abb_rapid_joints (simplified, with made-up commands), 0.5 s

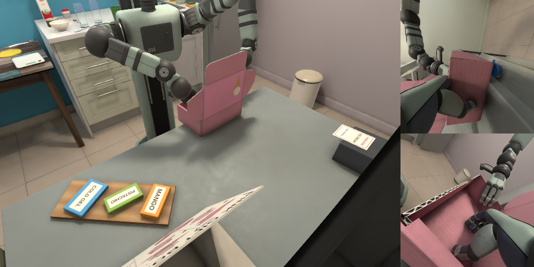R joints 106 15 57 78 25 -35 -108, 519 21 834, 7 2 -100, -17 99 1, 46, tips 10 13 104, 16 72 105, 3 70 105, -10 71 103. L joints 132 25 -7 117 -44 2 -115, 494 163 852, 55 -12 -82, -7 98 -20, 5, tips 14 -33 103, 17 -50 104, 4 -50 105, -11 -51 102. Torso joints 641. Base. Camera 1152 -326 1379, -68 35 -65, 48 88 -3
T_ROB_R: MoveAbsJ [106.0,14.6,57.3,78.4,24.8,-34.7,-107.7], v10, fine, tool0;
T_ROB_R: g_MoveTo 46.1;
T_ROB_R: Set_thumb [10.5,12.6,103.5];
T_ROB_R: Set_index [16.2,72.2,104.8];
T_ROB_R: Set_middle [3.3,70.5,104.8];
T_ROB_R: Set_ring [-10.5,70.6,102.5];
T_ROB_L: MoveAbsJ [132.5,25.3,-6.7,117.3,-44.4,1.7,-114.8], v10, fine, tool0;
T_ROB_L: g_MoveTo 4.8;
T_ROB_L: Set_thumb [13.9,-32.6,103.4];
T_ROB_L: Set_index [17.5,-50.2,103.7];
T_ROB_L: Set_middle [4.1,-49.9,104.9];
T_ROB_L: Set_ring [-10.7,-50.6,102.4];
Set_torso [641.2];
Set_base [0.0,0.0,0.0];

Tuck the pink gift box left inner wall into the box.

T_ROB_R: MoveAbsJ [103.8,14.3,56.4,76.7,24.2,-35.4,-108.7], v30, fine, tool0;
T_ROB_R: g_MoveTo 48.8;
T_ROB_R: Set_thumb [12.6,8.9,104.6];
T_ROB_R: Set_index [18.1,69.5,105.5];
T_ROB_R: Set_middle [3.3,70.3,104.9];
T_ROB_R: Set_ring [-10.4,70.8,102.5];
T_ROB_L: MoveAbsJ [127.8,25.6,-5.5,115.4,-45.1,3.7,-117.4], v40, fine, tool0;
T_ROB_L: g_MoveTo 0.0;
T_ROB_L: Set_thumb [14.2,-45.2,98.4];
T_ROB_L: Set_index [17.4,-47.1,102.6];
T_ROB_L: Set_middle [4.1,-45.9,102.8];
T_ROB_L: Set_ring [-10.6,-47.5,101.4];
Set_torso [639.0];
